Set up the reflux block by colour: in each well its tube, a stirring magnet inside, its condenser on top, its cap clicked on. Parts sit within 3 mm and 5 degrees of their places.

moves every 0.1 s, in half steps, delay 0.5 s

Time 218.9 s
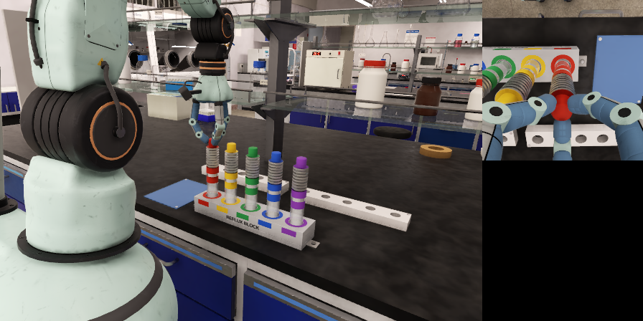C518 R483549443499600500457500590014t500485645i512507645m487508645e454433380

R500496500i479488486
Rt500516492m520488487
R500498500i480488486
hold
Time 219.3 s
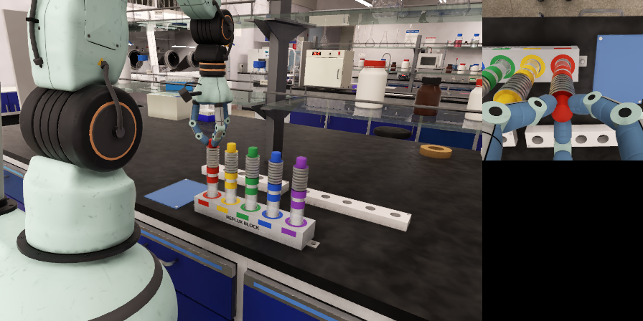C518 R483550443500600500457500590014t500485645i512507645m487508645e454433381

Ri481488487m519489488
hold
Rt500508497i490494495m510494495
Rt500499500i499500500m501500500
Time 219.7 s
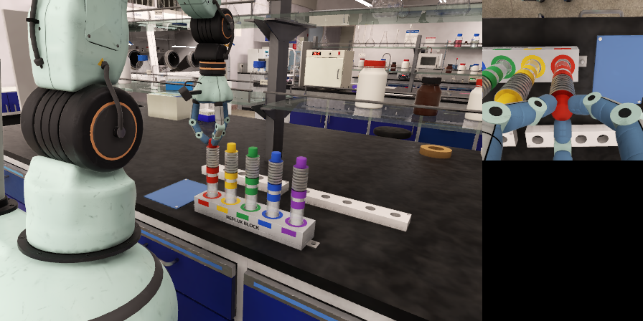C518 R483549443499600500457500590014t500485645i512507645m487508645e454433380

Rt500498500i502501500m498501500
Rt500496500i503502500m497502500
Rt500496499i503502499m496502499
hold
Ri502501500m499501500
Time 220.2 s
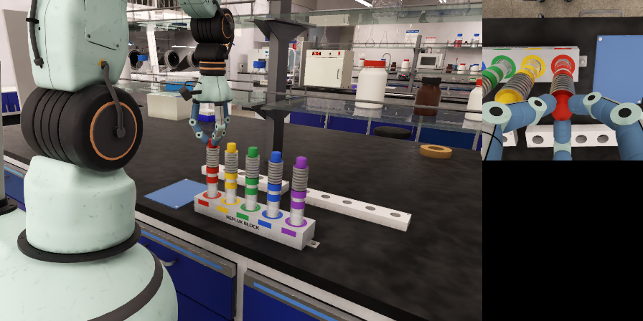C518 R483549443499600500457500590015t500484646i512507645m486508645e454433380

hold
Rt500499501i503501501m499501501
Rt500498501i503502501m498501501
Rt500498501i503502501
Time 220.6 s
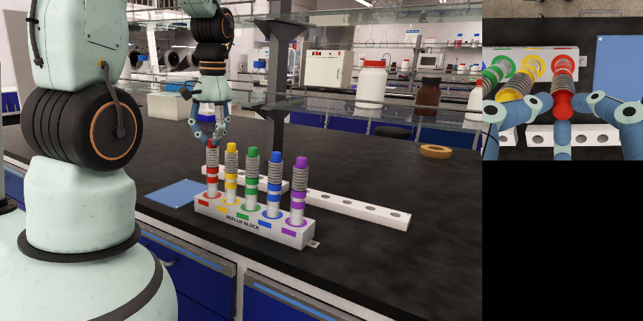C518 R483549443499600500457500590023t500480645i516510645m483510645e454433380

Rt500498501m498501501
hold
R500492500t500497500i503501500m497502500
R500480500
R506462491t500489500i511506500m490506500
R517444479t500478500i520511500m480511500
R528434462t500469500i528516500m472516500
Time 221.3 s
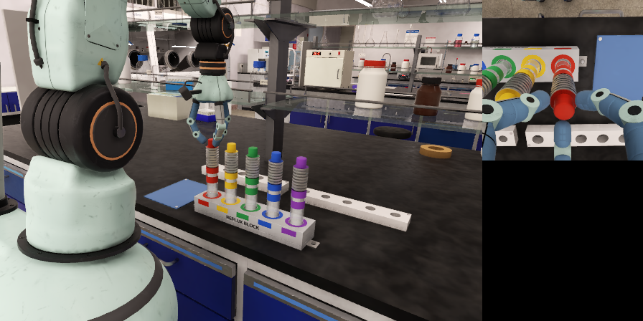C518 R483549443499600500457500590030t500477646i519512646m481511646e454433380

R537436450t500470500i527515500m473516500
R541438445m482511500
R545442442
R545450442
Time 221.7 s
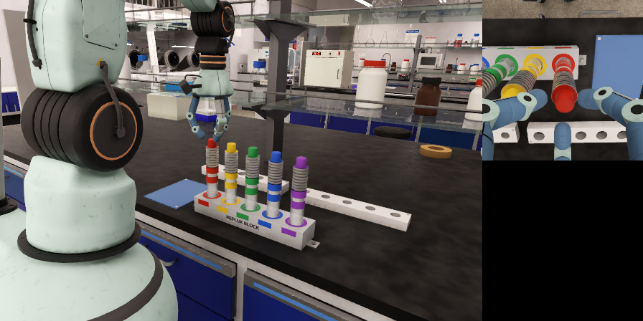C518 R484544442499600500457500590038t500473646i523513646m477513646e452432377

R544460444499500497500i501501500
R535478456
R522498472
R512508487
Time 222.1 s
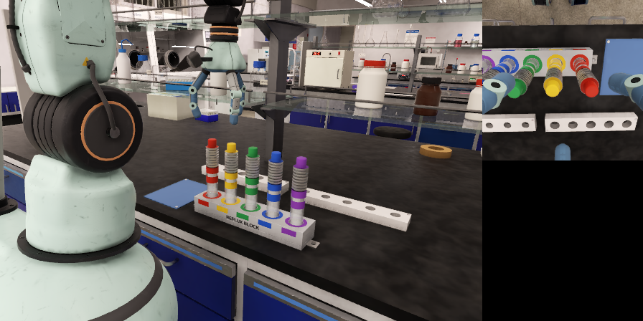C518 R491530432499600501457499590105t500439647i552530647m448530647e444431367

hold
hold
R500500500
hold
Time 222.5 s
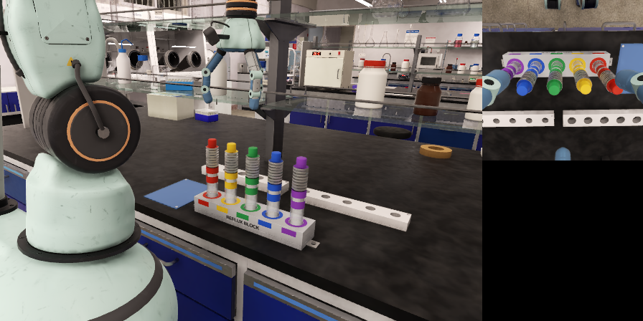C518 R500521420500600501457499590112t500436647i555532647m445532647e438431364

hold
hold
hold
hold
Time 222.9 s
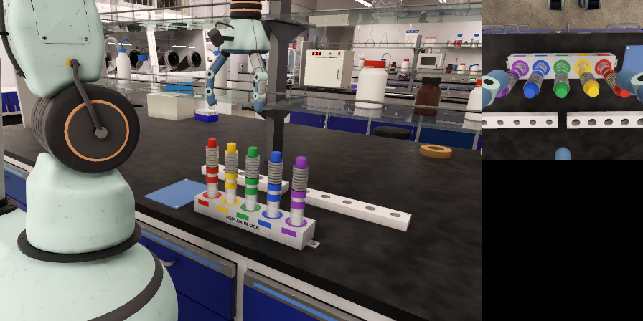C518 R501522418500600500457500590112t500436647i555532647m445532647e437431365

hold
hold
hold
hold
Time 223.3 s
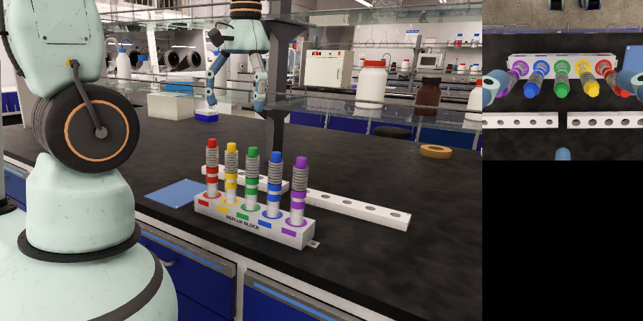C518 R501522418500600500457500590112t500436647i555532647m445532647e438431365

hold
hold
hold
hold
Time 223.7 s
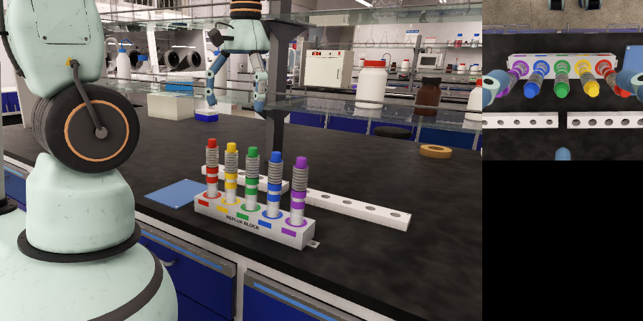C518 R501522418500600500457500590112t500436647i555532647m445532647e438431365

done
